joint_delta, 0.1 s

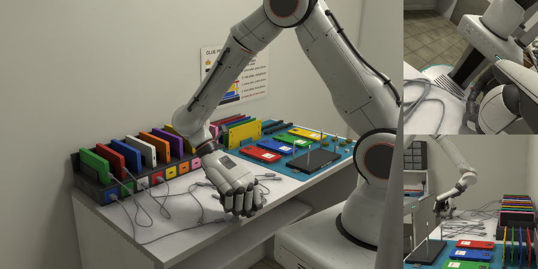R joints -21 32 112 -150 -92 34, 386 111 10, -4 -6 -100, -97 -23 6, 0, tips 25 59 154, 27 76 157, 9 62 93, -14 58 83, -31 58 75. Torso joints 518. Base. Camera -317 684 572, 79 -51 -34, -55 -84 -2

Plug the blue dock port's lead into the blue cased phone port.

R532494473545460548500t500509495i501490494m500500497r500502498l500501498 B500500500
